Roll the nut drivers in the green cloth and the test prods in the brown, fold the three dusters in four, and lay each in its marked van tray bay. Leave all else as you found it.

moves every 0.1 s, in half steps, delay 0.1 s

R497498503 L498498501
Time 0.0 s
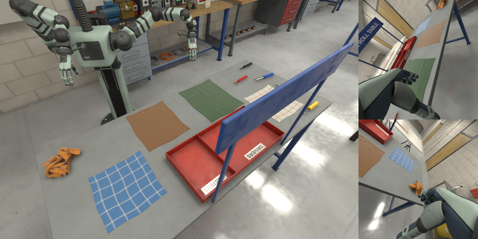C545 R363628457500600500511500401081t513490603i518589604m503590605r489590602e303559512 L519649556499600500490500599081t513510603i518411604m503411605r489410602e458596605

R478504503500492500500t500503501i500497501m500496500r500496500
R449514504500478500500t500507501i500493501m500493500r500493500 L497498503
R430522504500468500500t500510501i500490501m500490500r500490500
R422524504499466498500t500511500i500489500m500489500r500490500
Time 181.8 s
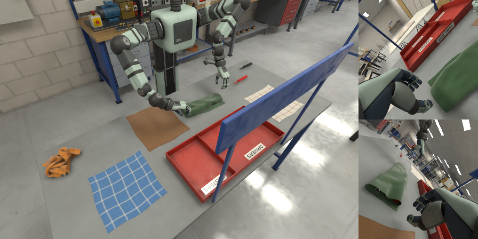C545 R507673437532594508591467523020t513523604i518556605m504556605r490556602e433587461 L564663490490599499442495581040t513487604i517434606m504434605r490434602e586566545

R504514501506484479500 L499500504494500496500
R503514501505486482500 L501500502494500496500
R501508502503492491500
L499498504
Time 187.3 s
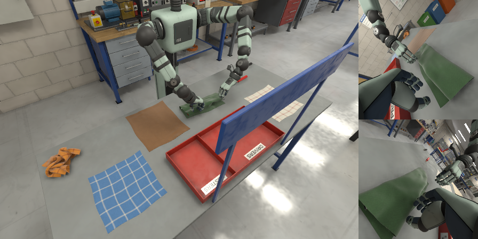C545 R524678451500600500583500556026t513520604i518558605m503559605r490559602e464577460 L568671474500600500579500562026t513480604i517441605m504441605r490441602e593580545

hold
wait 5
Ri500501501
hold
hold
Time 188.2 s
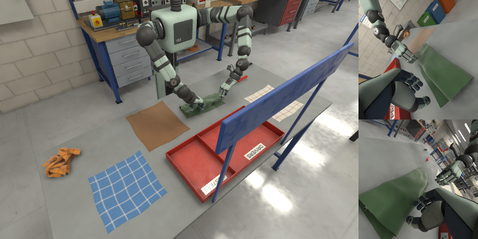C545 R524678451500600500583500556026t513520604i518558606m503559605r490559602e464577460 L568671474500600500579500562026t513480604i517441605m504441605r490441602e593580545

hold
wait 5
Ri500501499
hold
hold
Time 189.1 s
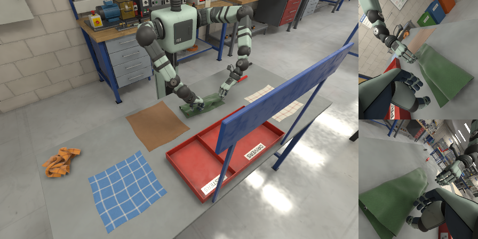C545 R524678451500600500583500556026t513520604i517558605m503559605r490559602e464577460 L567671474500600500579500562026t513480604i517441605m504441605r490441602e593580545

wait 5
Ri501500501
hold
hold
R499500504
R498500507
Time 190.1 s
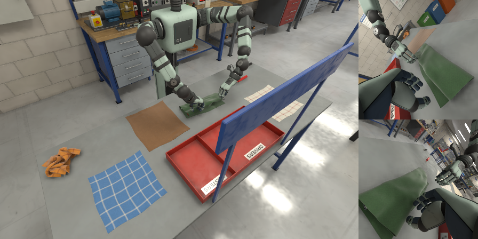C545 R524678451500600500583500556026t513520604i518558606m503559605r490559602e464577460 L568671474500600500579500562026t513480604i517441605m504441605r490441602e593580545

R494500508
R493500511i500501500
R495500510
R494500508i499501500
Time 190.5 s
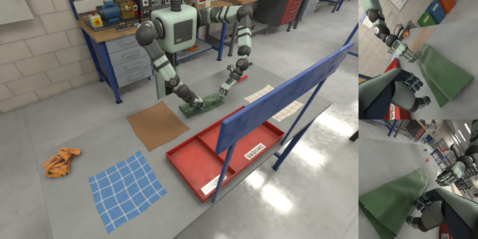C545 R523678453501600500583500556025t513520604i518558605m503559605r490559602e463576460 L567671474500600500579500562026t513480604i517441605m504441605r490441602e593580545

R494500508
R493500511
R493502511i500501500
R495500510
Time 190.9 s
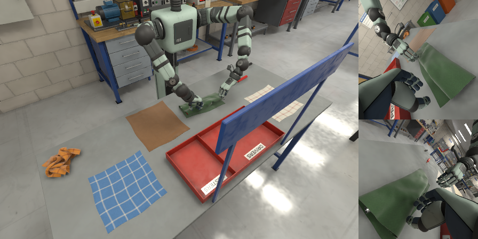C545 R522678454501600500583500556025t513520604i517558605m503559605r490559602e463576460 L568671474500600500579500562026t513480604i517441605m504441605r490441602e593580545

R495500510
R493500511
R494500508
R494500508i501502500
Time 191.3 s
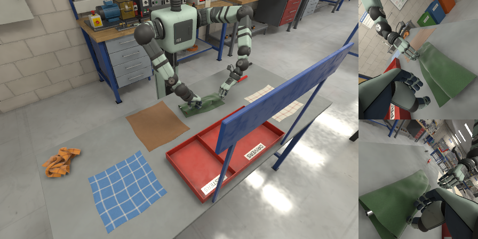C545 R521678456500600500583500555026t513520604i517558605m503559605r490559602e462575461 L568671474500600500579500562026t513480604i517441605m504441605r490441602e593580545

R495500510i501502500
R495500510
R495500510i500501501
R495500510i500500501m500500501
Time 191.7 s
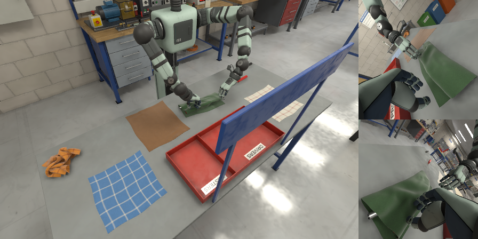C545 R520678457501600500583500555026t513520604i518560605m503558605r490559602e461575461 L568671474500600500579500562026t513480604i517441605m504441605r490441602e593580545

R495500510
R495500510i500499500
R494498508
R494500508i500499499
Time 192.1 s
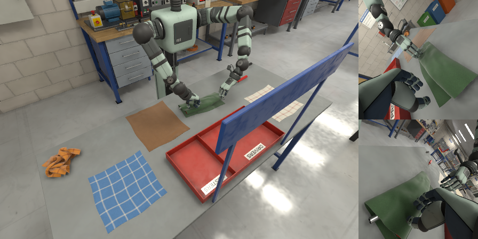C545 R519678459500600500583500555026t513520604i518560606m503558606r490559602e461574461 L567671474500600500579500562026t513480604i517441605m504441605r490441602e593580545

R495500510
R495500510
R495500510
R495500510
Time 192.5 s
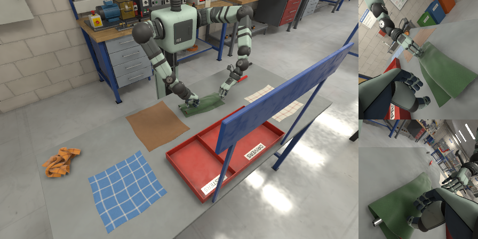C545 R518679461500600500583500555026t513520604i518559605m503558606r490559602e460574461 L567671474500600500579500562026t513480604i517441605m504441605r490441602e593580545

R495500510
R494500508
R494502508
R495502510
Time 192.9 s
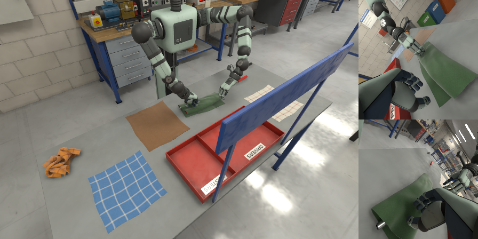C545 R516679462500600500583500555026t513520604i518559605m503558606r490559602e459573461 L568671474500600500579500562026t513480604i517441605m504441605r490441602e593580545

R495500510
hold
R497500503
R499500503
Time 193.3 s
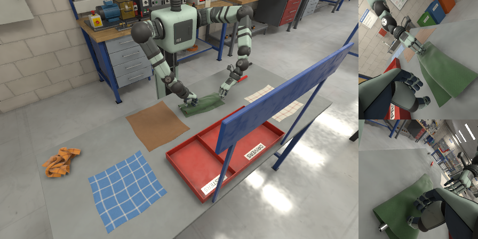C545 R516679463500600500583500555026t513520604i518559605m503558606r490559602e459573461 L567671474500600500579500562026t513480604i517441605m504441605r490441602e593580545

hold
R499498503t500501500i500499500m500497499r500498500 L499500503
R498490501t500504500i500496500m500496499r500496500 L499510503
R496480501t500503500i500499500m500498499r500494500 L500522500
R496476499t500500501m500499500r500498500 L500526500
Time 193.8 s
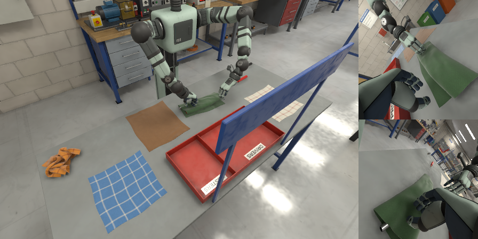C545 R515679463500600500583500555023t513521604i518558605m503556605r490558602e458573461 L567672474500600500579500562026t513480604i517441605m504441605r490441602e593581544

R495476497500502500500t500501500i500498500r500499500 L500524500500502500500
R494484496500514500500t500503499i500498500r500497500 L501518502
R495492491500526500500t500502500i500500501r500500499 L499510503
R494494489500530500500i500501500r500501500 L499506503
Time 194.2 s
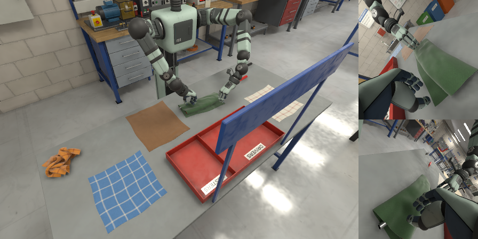C545 R514674462500600500586500552019t513523604i518555605m503555605r490554603e456569462 L568677474500600500579500561026t513480604i517441605m504441605r490441602e592585543

R494494489500530500500t500504499i500498499m500499499r500502500 L499504503
R494496489500532500500t500499500i500498500m500499500 L501504502
R494496489500532500500t500499500 L501504502
R494496489498532501500 L501506502
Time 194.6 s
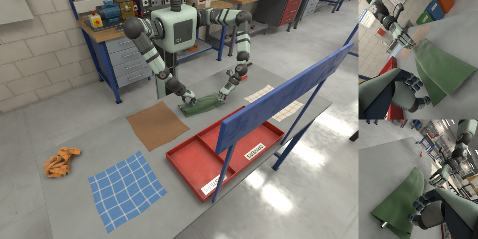C545 R513674459500600500595500531016t513526604i518555605m503555604r490555602e451569463 L568679474500600500579500561026t513480604i517441605m504441605r490441602e592586542

R494496489498532501500 L499506503
R497496490500532500500 L499504504
R496494489500530500500 L501504504
R494494489500530500500 L501506504
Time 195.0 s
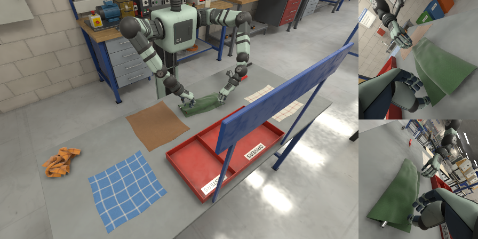C545 R512673456500600500600500507018t513524604i518554606m503554605r490555602e447569463 L567680474500600500579500561026t513480604i517441605m504441605r490441602e592587542

R495496491500532500500 L499506503
R497496490500532500500 L499506503
R497496490500530500500e494502500 L501504502
R495498491500530500500 L501504504
